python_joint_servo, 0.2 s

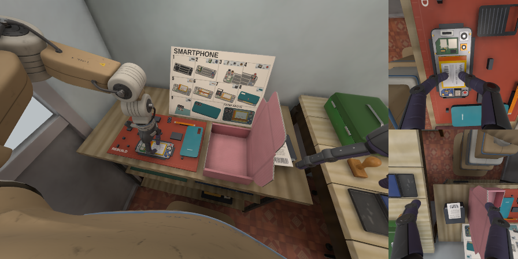R joints 147 39 -107 137 -70 43 99, 253 -240 276, 0 0 -100, 0 100 0, 126, tips 0 -74 146, 0 74 147. L joints 99 34 -117 116 -67 -4 -9, 335 246 31, 0 0 -100, 100 4 0, 19, tips 0 18 144, 0 -18 145. Torso joints 483. Base. Camera 91 17 544, 58 15 -80, 25 -97 0
right.servo_j([2.567, 0.677, -1.868, 2.391, -1.229, 0.749, 1.732])
right.gripper.move(0.126)
right.move_thumb(0.000, -0.074, 0.146)
right.move_index(0.000, 0.074, 0.147)
left.servo_j([1.725, 0.596, -2.039, 2.016, -1.163, -0.075, -0.153])
left.gripper.move(0.019)
left.move_thumb(0.000, 0.018, 0.144)
left.move_index(0.000, -0.018, 0.145)
torso.move(0.483)
base.move(0.000, 0.000, 0.000)

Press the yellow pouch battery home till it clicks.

right.servo_j([2.572, 0.679, -1.864, 2.395, -1.229, 0.754, 1.736])
left.servo_j([1.732, 0.597, -2.034, 2.029, -1.171, -0.073, -0.141])
left.gripper.move(0.047)
left.move_thumb(0.000, 0.032, 0.131)
left.move_index(0.000, -0.031, 0.131)
